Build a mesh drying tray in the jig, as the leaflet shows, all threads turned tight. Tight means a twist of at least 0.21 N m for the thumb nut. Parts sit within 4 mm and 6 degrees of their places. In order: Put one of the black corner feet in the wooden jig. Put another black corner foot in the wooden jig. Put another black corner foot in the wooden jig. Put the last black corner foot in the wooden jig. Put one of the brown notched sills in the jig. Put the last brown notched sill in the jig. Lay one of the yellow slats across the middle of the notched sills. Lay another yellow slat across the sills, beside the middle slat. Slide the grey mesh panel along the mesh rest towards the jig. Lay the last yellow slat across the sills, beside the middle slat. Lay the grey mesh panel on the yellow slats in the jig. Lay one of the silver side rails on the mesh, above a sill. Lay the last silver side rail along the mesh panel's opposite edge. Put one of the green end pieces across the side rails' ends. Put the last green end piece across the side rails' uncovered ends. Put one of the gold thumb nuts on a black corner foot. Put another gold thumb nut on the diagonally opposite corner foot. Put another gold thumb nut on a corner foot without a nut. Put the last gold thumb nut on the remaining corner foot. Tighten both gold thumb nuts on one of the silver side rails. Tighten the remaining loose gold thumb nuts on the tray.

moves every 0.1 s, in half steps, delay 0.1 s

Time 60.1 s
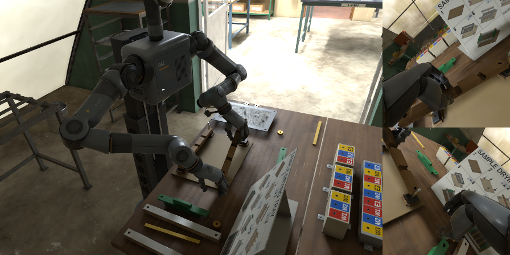C535 R504695434500600500600500495040t517518624i526575625m506575624r485575621e393625435 L535687500500600499411500546019t517471623i525438624m506433624r486435621e546653596

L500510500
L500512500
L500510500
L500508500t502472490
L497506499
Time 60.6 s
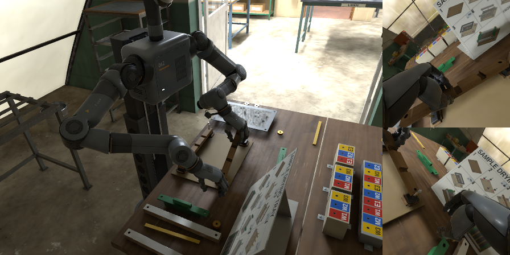C535 R504695434500600500600500495040t517518624i526575625m506575624r485575621e393625435 L535690500500600499411500546018t517471623i525438625m506435624r486435621e545653596

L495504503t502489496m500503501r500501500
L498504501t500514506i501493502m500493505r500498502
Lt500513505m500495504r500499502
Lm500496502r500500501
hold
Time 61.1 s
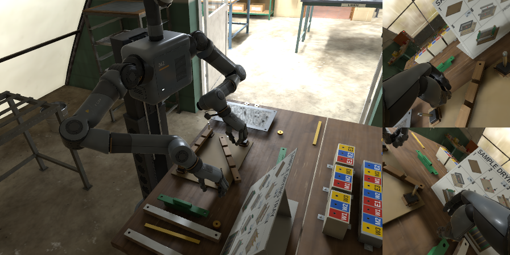C535 R504695434500600500600500495040t517518624i526575625m506575624r485575621e393625435 L534691500500600499411500546005t517463622i525441624m506440624r486438621e545653596

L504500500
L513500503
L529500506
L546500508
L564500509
